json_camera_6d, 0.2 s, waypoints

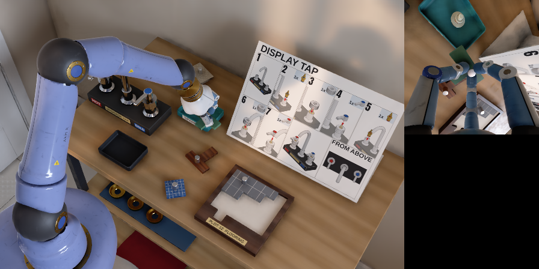R 16 -57 1438, 27 35 90, 93 13 -34, 9, tips 0 -13 144, 10 6 143, -11 7 144. Base. Camera 1212, 0 -61 -79
{"arm": {"position": [0.016, -0.057, 1.438], "rotation": [0.232, -0.929, 0.287, 0.933, 0.130, -0.335], "gripper": 0.009, "thumb": [0.000, -0.013, 0.144], "index": [0.010, 0.006, 0.143], "middle": [-0.011, 0.007, 0.144]}, "base": [0.000, 0.000, 0.000]}

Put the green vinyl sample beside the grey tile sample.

{"arm": {"position": [0.036, -0.035, 1.421], "rotation": [0.384, -0.885, 0.263, 0.868, 0.249, -0.430], "gripper": 0.000, "thumb": [0.000, 0.004, 0.135], "index": [-0.011, -0.005, 0.128], "middle": [0.010, -0.007, 0.128]}, "base": [0.000, 0.000, 0.000]}
